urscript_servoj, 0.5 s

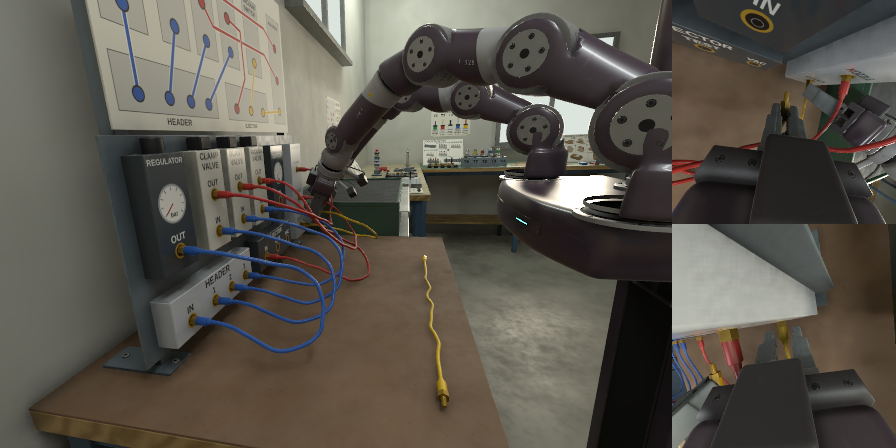R joints 22 60 8 66 50 41 -54, 637 -303 88, 43 37 -83, 0 -91 -41, 25. L joints -36 54 13 59 5 20 39, 589 -208 144, 45 -36 -82, 1 -91 41, 11. Torso joints 767. Base. Camera 335 647 330, 22 -94 -25, -98 -21 -4
servoj([0.3872, 1.0495, 0.1313, 1.1546, 0.8784, 0.7129, -0.9457]) # right
rq_move(188) # right
servoj([-0.6352, 0.9357, 0.2259, 1.0214, 0.0791, 0.3413, 0.6832]) # left
rq_move(224) # left
set_torso([0.767])
set_base([0.000, 0.000, 0.0000])

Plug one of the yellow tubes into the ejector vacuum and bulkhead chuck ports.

servoj([0.4064, 0.8047, 0.1817, 1.4901, 0.5623, 0.5990, -0.5357]) # right
servoj([-0.6350, 0.9367, 0.2257, 1.0206, 0.0791, 0.3411, 0.6836]) # left
rq_move(254) # left
set_base([0.000, 0.000, 0.0001])
